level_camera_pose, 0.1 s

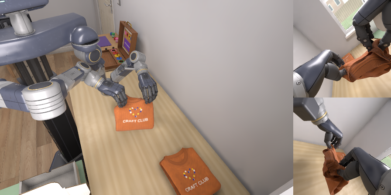R -92 583 599, 37 92 -11, 89 -39 -26, 7, tips 13 28 125, 21 49 125, 2 51 127, -13 48 122, -28 49 109. L 21 599 629, 15 90 -41, -31 44 84, 6, tips 16 -39 123, 21 -61 125, 4 -58 127, -13 -53 122, -28 -55 109. Base. Camera 828, 2 68 74, 100 -4 0
R477646400537592489589461474007t500500500i500500500m500500500r500500500l500500500 L505650407515590459469544584006t500500500i500500500m500500500r500500500l500500500 B500500500

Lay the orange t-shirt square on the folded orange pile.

R477646400537592489588461474000t504524492i499487495m502491495r500499500 L505650407515590459469544584000t500486495i499509497m500509496r500499500l500499500
